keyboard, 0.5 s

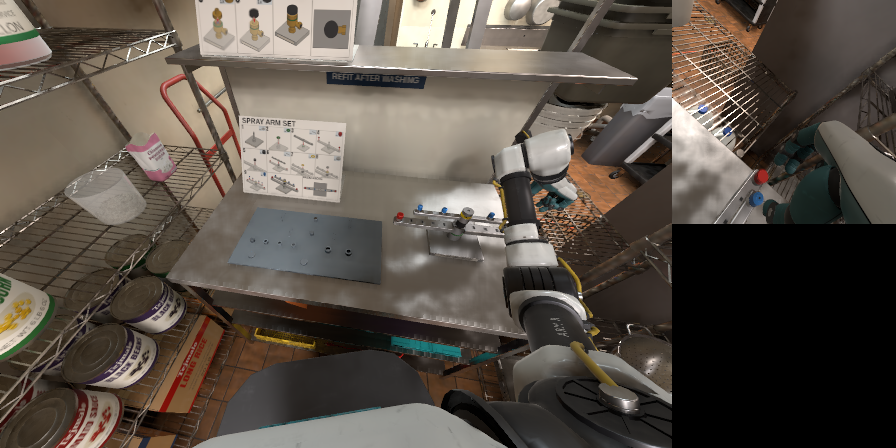R 565 454 461, 2 100 3, 100 -2 2, 37, tips 15 20 125, 24 73 125, 6 73 126, -10 40 66, -21 39 59. Base. Camera 1525, 0 76 66, 100 0 0

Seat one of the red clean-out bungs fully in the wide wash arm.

> d16 f10 s2 k1 q20
